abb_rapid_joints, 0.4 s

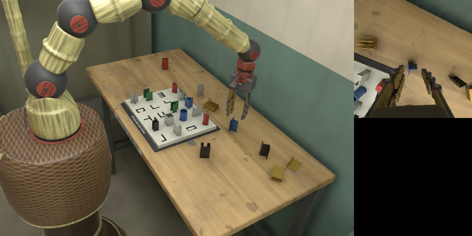R joints 5 32 32 62 0 53 -39, 730 -64 101, 0 0 -100, 55 -83 0, 46. Torso joints 268. Base. Camera 70 -939 876, 32 72 -61, 93 -37 4
MoveAbsJ [5.2,32.4,32.0,62.4,0.0,52.7,-38.7], vmax, fine, tool0;
g_MoveTo 46.3;
Set_torso [268.3];
Set_base [0.0,0.0,0.0];

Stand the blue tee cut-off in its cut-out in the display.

MoveAbsJ [5.2,34.0,32.5,61.9,0.1,51.4,-40.5], vmax, fine, tool0;
